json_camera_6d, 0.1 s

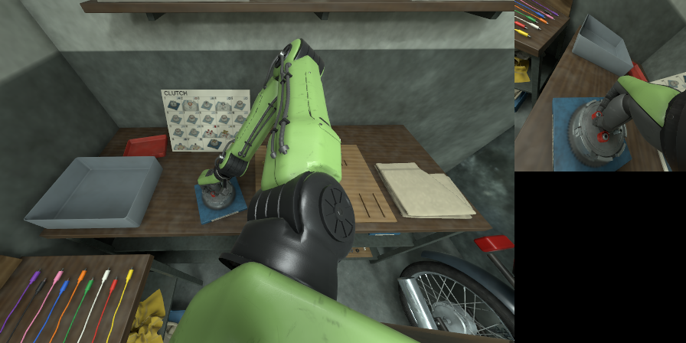R -172 83 666, 0 62 79, -96 -23 18, 3, tips 15 34 125, 15 61 126, 6 44 70, -10 41 62. Base. Head -66 52. Camera 666, 0 -61 -79
{"arm": {"position": [-0.172, 0.083, 0.666], "rotation": [-0.290, 0.755, -0.588, -0.957, -0.228, 0.180], "gripper": 0.003, "thumb": [0.015, 0.034, 0.125], "index": [0.015, 0.061, 0.126], "middle": [0.006, 0.044, 0.070], "ring": [-0.010, 0.041, 0.062]}, "base": [0.000, 0.000, 0.000], "head": [-1.153, 0.909]}

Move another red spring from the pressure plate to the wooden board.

{"arm": {"position": [-0.172, 0.083, 0.666], "rotation": [-0.290, 0.755, -0.588, -0.957, -0.228, 0.180], "gripper": 0.000, "thumb": [0.016, 0.043, 0.123], "index": [0.016, 0.052, 0.124], "middle": [0.006, 0.043, 0.068], "ring": [-0.010, 0.041, 0.060]}, "base": [0.000, 0.000, 0.000], "head": [-1.152, 0.909]}
